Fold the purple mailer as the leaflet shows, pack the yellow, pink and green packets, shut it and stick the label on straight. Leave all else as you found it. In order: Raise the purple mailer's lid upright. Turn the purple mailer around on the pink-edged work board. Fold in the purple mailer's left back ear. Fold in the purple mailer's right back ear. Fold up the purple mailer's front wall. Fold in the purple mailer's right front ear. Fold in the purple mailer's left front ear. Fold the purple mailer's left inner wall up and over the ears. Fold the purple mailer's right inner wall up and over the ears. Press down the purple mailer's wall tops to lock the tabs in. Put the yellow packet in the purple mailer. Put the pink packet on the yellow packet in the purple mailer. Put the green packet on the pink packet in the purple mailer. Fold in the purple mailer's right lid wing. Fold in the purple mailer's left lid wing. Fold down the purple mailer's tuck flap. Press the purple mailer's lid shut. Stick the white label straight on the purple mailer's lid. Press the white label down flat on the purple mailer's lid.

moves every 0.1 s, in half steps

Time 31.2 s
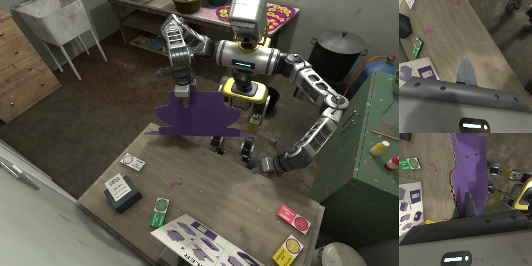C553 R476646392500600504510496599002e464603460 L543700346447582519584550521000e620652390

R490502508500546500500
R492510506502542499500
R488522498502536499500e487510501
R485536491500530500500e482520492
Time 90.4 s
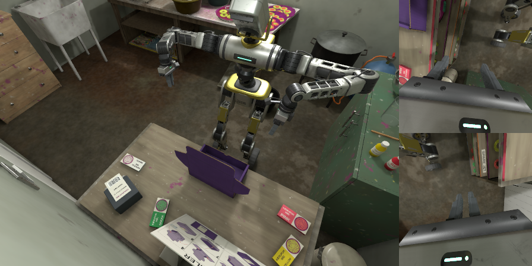C553 R444699483506598481456486411014e444666562 L577699402481598493544515589074e658644420

R500500500500498500500 B500500561
B500500554
R500500500500500500500 B500500541
R500500500 B500500524
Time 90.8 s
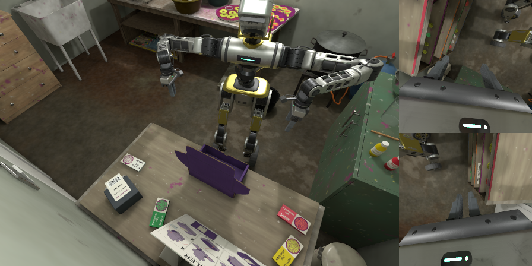C553 R449699464510598483472486405014e436665543 L594699407482598490528515595074e671645438

R499500502 L498500499 B502500508
B511500500
B526500500
B540500502
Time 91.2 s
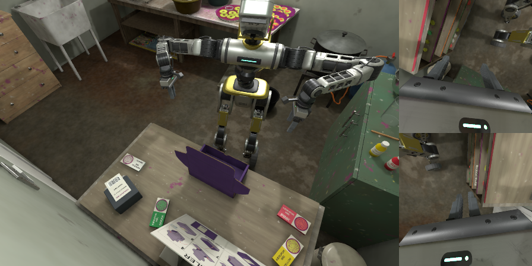C553 R448699459510598482473485405014e434666536 L594699403482598489527515595074e670644435

B551500504
B557500504
B558500504
B555500504
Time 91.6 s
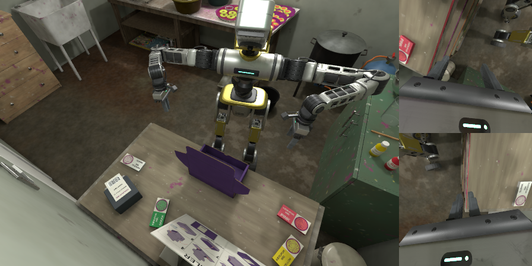C553 R442699433510598483474486404014e427666512 L588699379483598490526515596074e665644413

B548500503
B537500502
B523501502
B509501501
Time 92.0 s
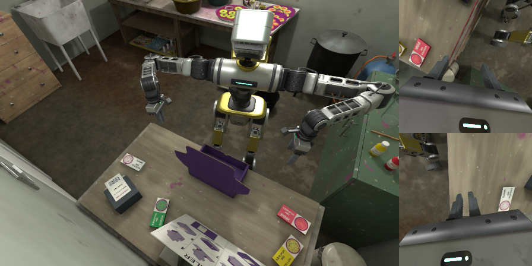C553 R438699416510598483475486404014e422665494 L585699363483598490525514596074e661644397

hold
hold
hold
hold
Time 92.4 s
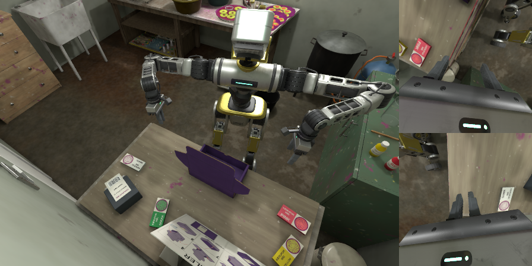C553 R438699416510598483475486404014e422666494 L585699363483598490525515596074e661644397

R500500500
hold
hold
L496502462502492501500
L492504422503484503500
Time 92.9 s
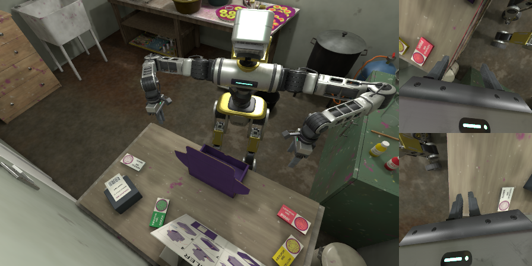C553 R438699416510598483475486404014e422666494 L584699357482598490521514597074e660643396

L485506394504476507500
L479506381503470512500
L475506374500466516500e453482448
L475506372497462519500e454488452
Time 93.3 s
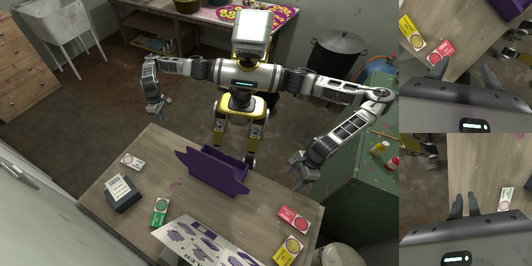C553 R438699416510598483475486404014e422666494 L580701331476596487497513599074e651639384

L480506369495458520500e452498453
L484508368495456520500e451504455
L484508368497456521500
L482510368500456525500
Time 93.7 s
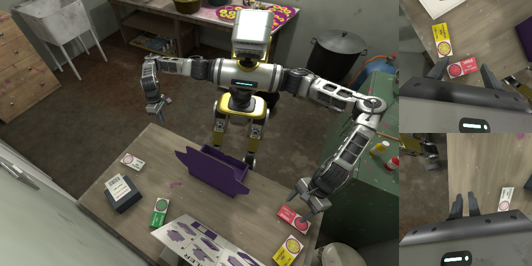C553 R438699416510598483475486404014e423666494 L576703302467591476463511592074e639640373

L482514368501454527500
L482518375499454527500
L484536401498462523500
L491556434498474515500
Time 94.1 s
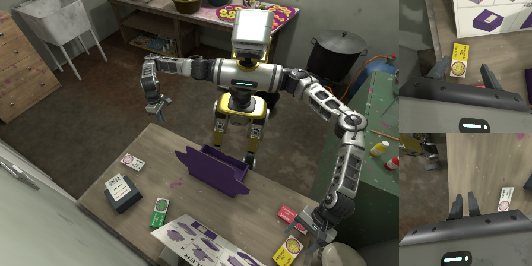C553 R438699416510598483475486404014e422666494 L572709279460585466436501577074e623649364

L498566468498486509500
L499562490
L501538498
L500512500
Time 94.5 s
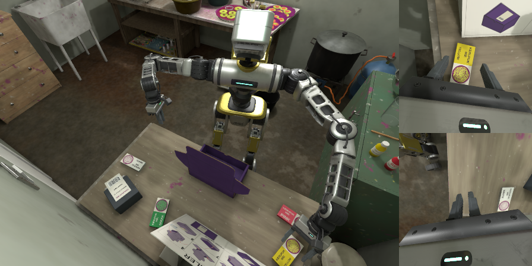C553 R438699416510598483475486404014e422666494 L572720276459584464433500575074e619657362

hold
hold
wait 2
L501534498
L501566496
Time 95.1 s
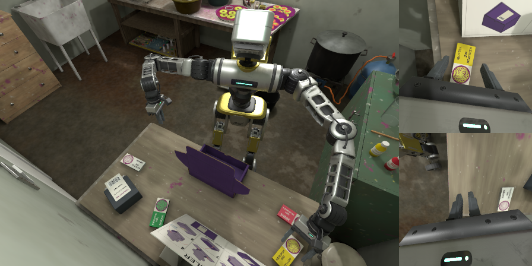C553 R438699416510598483475486404014e422666494 L572722276459584464433500575074e618659362

L499572496
L499556498
L500532500
hold
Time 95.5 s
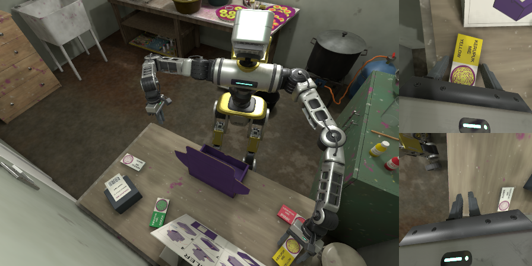C553 R438699416510598483475486404014e422666494 L572735275459584464433500575074e614667361

hold
L502498501500500500497
hold
L500500500500500500497
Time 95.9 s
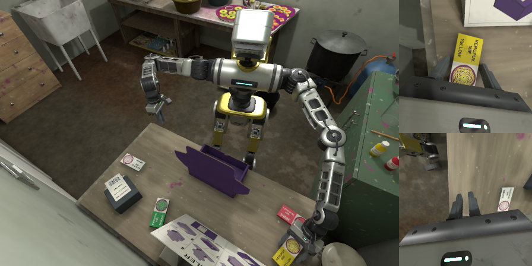C553 R438699416510598483475486404014e422666494 L572734276459584464433500575071e614666362

hold
L498500501500500500497
L500500500
L502500499500500500497
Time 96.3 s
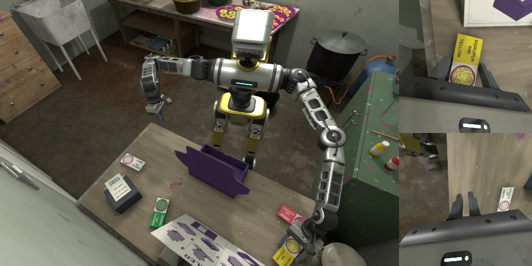C553 R438699416510598483475486404014e422666494 L572734275459584464433500575065e614666362

L500500500
L500500500500500500497
hold
L500500500500500500497
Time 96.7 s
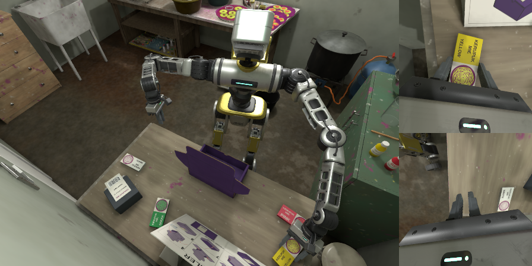C553 R438699416510598483475486404014e422666494 L572734275459584464433500575059e614666362

hold
hold
hold
L500462500
L497424505501504498500
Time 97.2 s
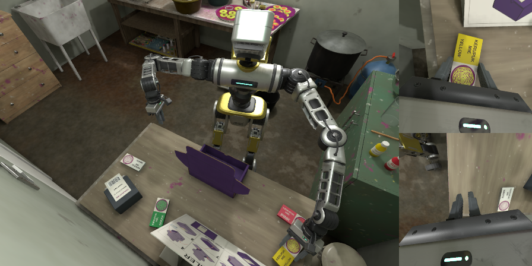C553 R438699416510598483475486404014e422666494 L572732276459584464433500575057e615665362

L492412533503518495500e538436504
L484424566506534490500e549436514
L482444598507552488500e551446520
L481462619509564485500e550462524
